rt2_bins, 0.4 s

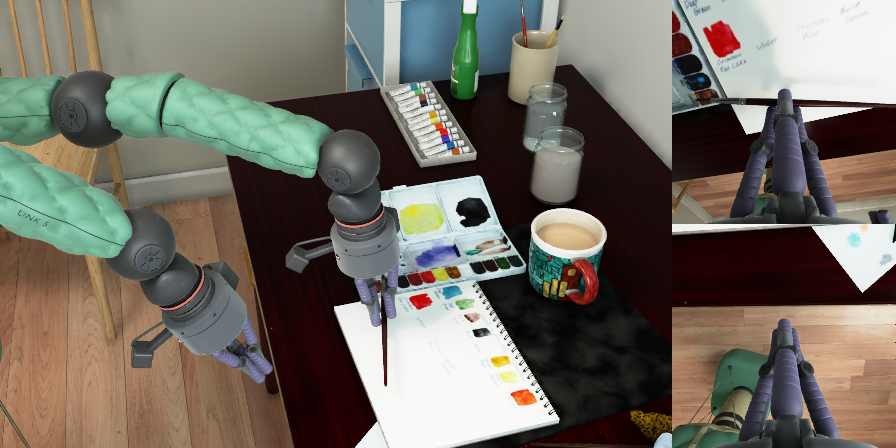R 636 -114 87, 44 15 -89, 70 -68 23, 2. L 778 38 51, 17 0 -99, 54 -84 9, 14. Camera 806 -893 895, -7 80 -60, 100 8 -2

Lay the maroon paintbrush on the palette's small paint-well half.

0 128 128 128 128 128 128 255 128 128 129 128 128 128 230
